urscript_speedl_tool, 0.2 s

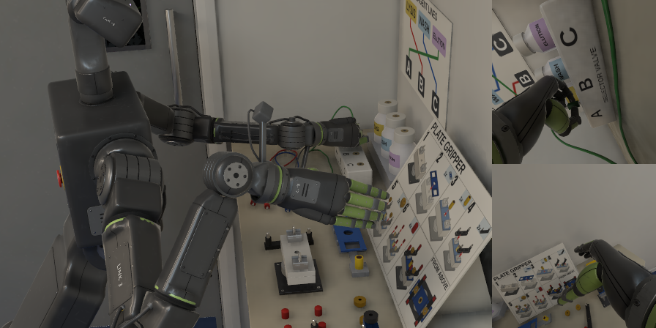R 128 623 1085, 50 54 68, 83 -5 -56, 96, tips 15 -12 123, 21 106 124, 4 106 125, -13 107 122, -28 104 102. L 234 899 1865, 38 32 87, -92 7 38, 2, tips 17 -35 106, 19 -58 107, 6 -45 63, -10 -43 56, -22 -42 51. Base. Camera 967, -3 46 89, 100 6 0

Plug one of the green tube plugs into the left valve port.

speedl(in_tool([0.000, 0.000, 0.000, 0.00, 0.00, 0.00]), a=5) # right
rq_move(0) # right
set_thumb([0.000, 0.000, 0.000]) # right
set_index([0.000, 0.000, 0.000]) # right
set_middle([0.000, 0.000, 0.000]) # right
set_ring([0.000, 0.000, 0.000]) # right
set_little([0.000, 0.000, 0.000]) # right
speedl(in_tool([0.005, -0.001, 0.002, 0.02, 0.05, -0.05]), a=5) # left
rq_move(255) # left
set_thumb([0.004, -0.032, -0.021]) # left
set_index([0.006, 0.030, -0.023]) # left
set_middle([0.000, 0.000, 0.000]) # left
set_ring([0.000, 0.000, 0.000]) # left
set_little([0.000, 0.000, 0.000]) # left
set_base([0.000, 0.000, 0.00])
